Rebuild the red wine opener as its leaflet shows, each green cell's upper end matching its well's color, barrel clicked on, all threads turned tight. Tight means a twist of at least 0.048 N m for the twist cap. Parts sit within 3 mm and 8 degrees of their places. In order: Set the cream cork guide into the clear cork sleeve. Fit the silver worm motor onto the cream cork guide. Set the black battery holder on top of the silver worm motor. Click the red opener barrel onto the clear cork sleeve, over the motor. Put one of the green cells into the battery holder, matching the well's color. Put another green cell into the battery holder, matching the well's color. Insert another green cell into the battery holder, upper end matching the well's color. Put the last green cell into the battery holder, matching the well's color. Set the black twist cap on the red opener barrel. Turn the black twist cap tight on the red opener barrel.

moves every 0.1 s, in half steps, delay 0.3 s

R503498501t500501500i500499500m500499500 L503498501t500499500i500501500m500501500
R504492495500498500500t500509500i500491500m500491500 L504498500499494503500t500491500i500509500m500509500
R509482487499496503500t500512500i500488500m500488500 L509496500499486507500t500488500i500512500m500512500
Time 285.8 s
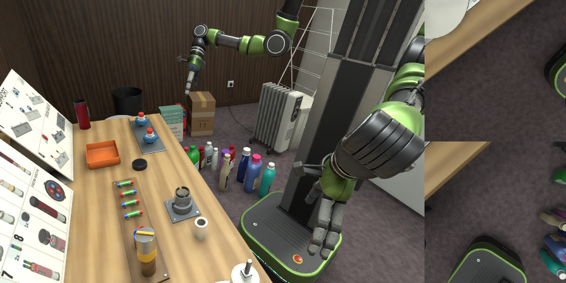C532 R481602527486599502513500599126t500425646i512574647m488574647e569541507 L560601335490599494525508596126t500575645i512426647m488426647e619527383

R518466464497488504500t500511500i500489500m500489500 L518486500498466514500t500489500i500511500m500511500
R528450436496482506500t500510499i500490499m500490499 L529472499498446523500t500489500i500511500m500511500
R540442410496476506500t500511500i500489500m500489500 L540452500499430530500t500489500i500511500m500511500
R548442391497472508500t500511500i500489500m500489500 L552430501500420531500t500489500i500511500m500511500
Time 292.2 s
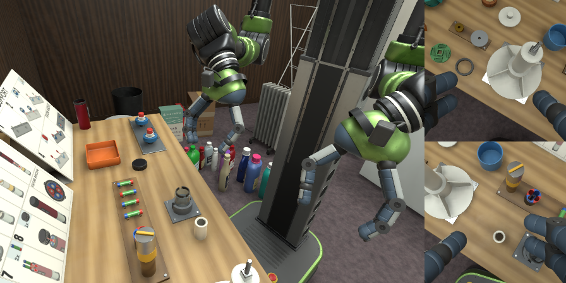C532 R501570356477588458412500547053t500465645i512535647m488535647e536541464 L548568310467585459422500563069t500544646i512457647m488457647e618542398

hold
R499514503500496500500
R500532504500490500500
R502564508500482500500
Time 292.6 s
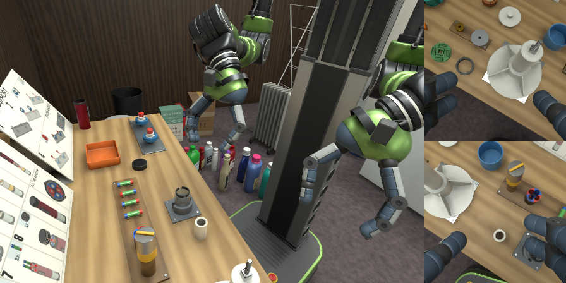C532 R502570357477588458412499547053t500465645i512535647m488535647e536541464 L549567311467585459422500562069t500544646i512457647m488457647e618542398

R502584508499476498500
R502582508499476498500
R500562504500482500500
R502534504500490500500
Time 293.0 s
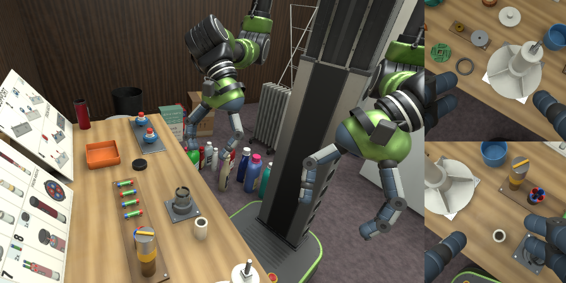C532 R502577357480588456409499541053t500465645i512535647m488535647e536541465 L549568311467585459422500562069t500544646i512457647m488457647e618542398

R501516502
hold
hold
hold
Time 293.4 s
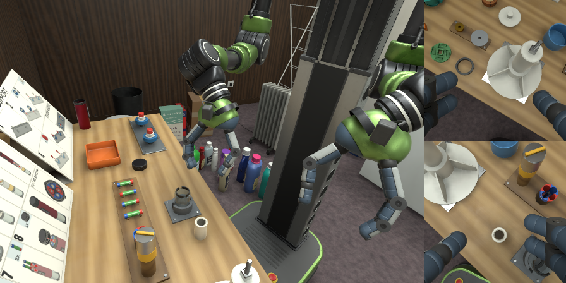C532 R502587357485588455405500531053t500465645i512535647m488535647e535541464 L549568311467585459422500562069t500544646i512457647m488457647e618542398

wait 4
R499496503
hold
hold
hold
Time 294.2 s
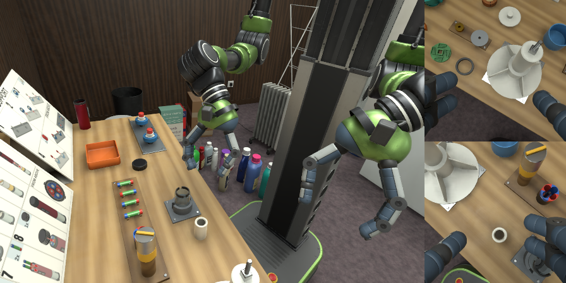C532 R502588357485588455405500531053t500465645i512535647m488535647e535541464 L549568311467585459422500562069t500544646i512457647m488457647e618542398

R502500504
R502506504e500506500 L501506502e499506498
R502518504e500518500 L501518502e499518498
R501534502e499534498 L502534504e500536500
R501548502e499546498 L502546504e500548500
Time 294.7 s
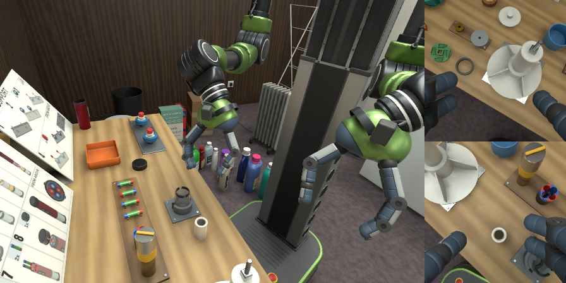C532 R502587358485588455405500531053t500465645i512535647m488535647e535541464 L549568311467585459422500562069t500544646i512457647m488457647e618542398

R500560500e499552498 L501560502e501552502
R501562502e500552500 L501560502e500552500
R501558502e500552500 L501558502e500552500
R501552502e500552500 L501550502e500552500
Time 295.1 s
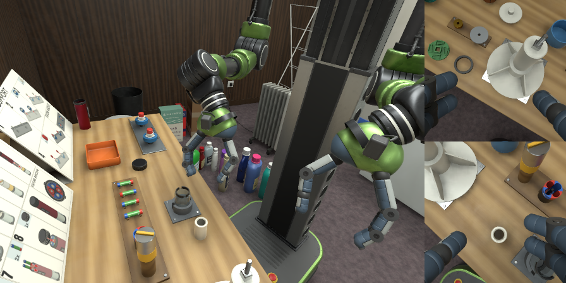C532 R502594358485588455405500531053t500465645i512535647m488535647e535545464 L549574311467585459422500562069t500544646i512457647m488457647e618547398

R501550502e499552498 L501550502e499552498
R501550502e499552498 L501550502e499552498
R501550502e500552500 L501550502e499552498
R501548502e500552500 L501548502e499552498
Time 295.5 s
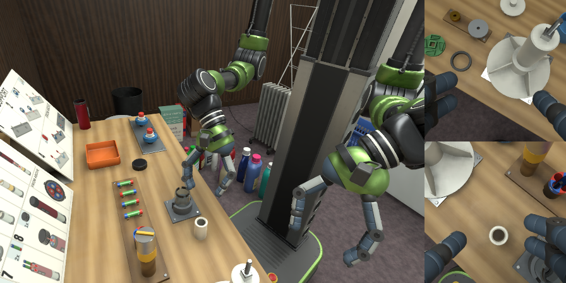C532 R502604358485588454405500531053t500465645i512535647m488535647e535555464 L549584311467585459422500562069t500544646i512457647m488457647e618556398

R501550502e500552500 L501550502e499552498
R501550502e500552500 L501548502e499552498
R501550502e500552500 L502550504e499552498
R501548502e500552500 L502548504e499552498
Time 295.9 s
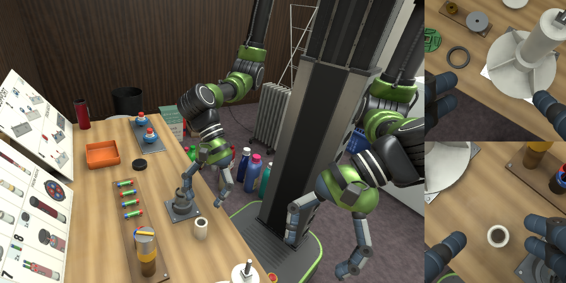C532 R502613358485588454405500531053t500465645i512535647m488535647e535563464 L549593311467585459422500562069t500544646i512457647m488457647e618565398

R501542502e500552500 L501542502e499552498
R501530502e500546500 L501532502e498546496
R501516502
hold
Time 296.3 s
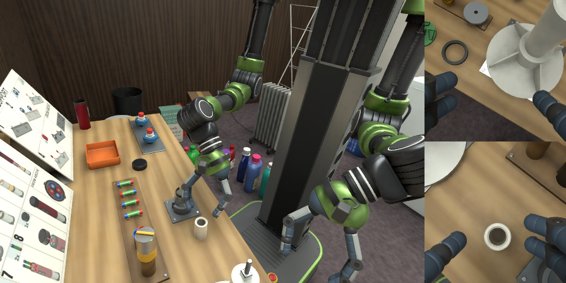C532 R502622358485588454405500531053t500465645i512535647m488535647e535572464 L549602311467585459422500562069t500544646i512457647m488457647e618574398

hold
hold
hold
R501506502t500504500i500496500m500496500
R501514502t500503500i500498500m500498500
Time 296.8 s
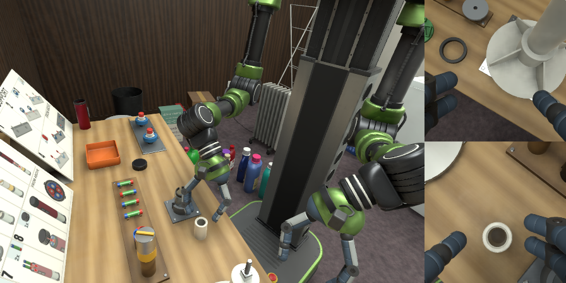C532 R502625358485588454405500531053t500465645i512535647m488535647e535578464 L549605311467585459422500562069t500544646i512457647m488457647e618579398

R501526502t500507499i500495499m500495499
R501536502498498501500t500501500i500499500m500499500
R502542504t500505499i500495499m500495499
R502540504t500500501i500499500m500499500
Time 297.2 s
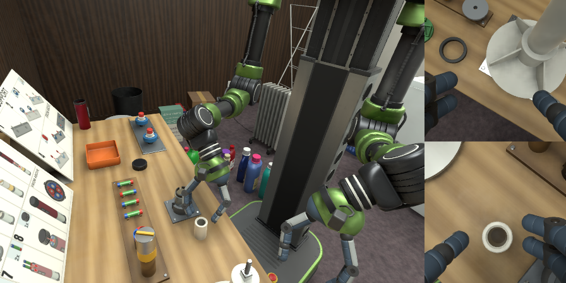C532 R502626358485588455405500531048t500467645i512533647m488533647e535578464 L549605311467585459422500562069t500544646i512457647m488457647e618579398

R501530502t500504500i500497500m500497500
R501518502t500498501i500500501m500500501
R500508500
Rt500498500i500501500m500501500
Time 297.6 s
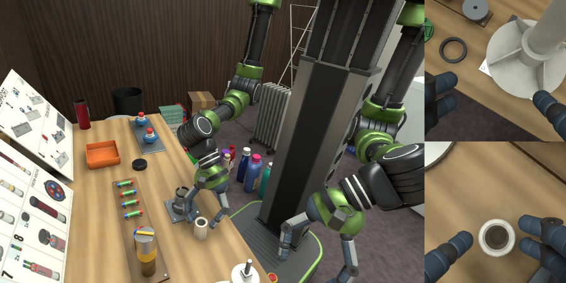C532 R502633358485587454405500530042t500471645i512529646m488529646e535578464 L549605311467585459422500562069t500544646i512457647m488457647e618579398

hold
Rt500505500i500495500m500495500
hold
Rt500505500i500495500m500495500
Rt500505500i500495500m500495500
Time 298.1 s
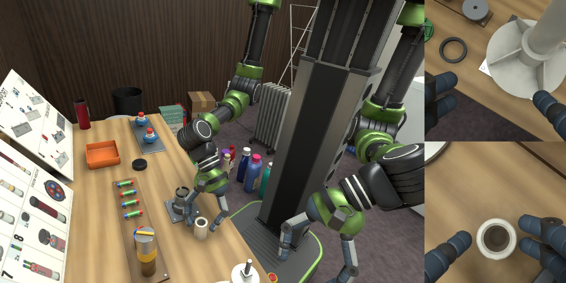C532 R502635357485587454405500530043t500470645i512529647m488529647e535578464 L549605311467585459422500562069t500544646i512457647m488457647e618579398

Rt500505500i500495500m500495500
Rt500505500i500495500m500495500
Rt500501500i500499500m500499500
Rt500505498i500496499m500496499
Rt500510496i500493497m500493497
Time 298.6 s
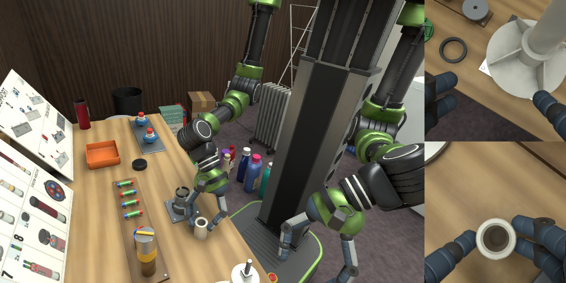C532 R502635358485587454405500530030t500476646i512523647m488523647e535578464 L549605311467585459422500562069t500544646i512457647m488457647e618579398

Rt500513496i500491497m500490497
R501498502i500491497
R499488503i500490497m500490497
R498472505
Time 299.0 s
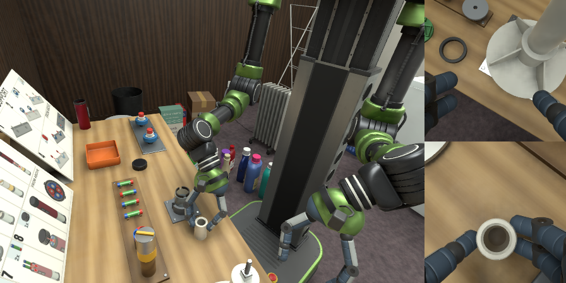C532 R502635358485587454405500530027t500478645i512522647m488522647e535578464 L549605311467585459422500562069t500544646i512457647m488457647e618579398

R491444509500504500500t500511496
R480416514500506500500
R464400525500508500500
R447396536500508500500
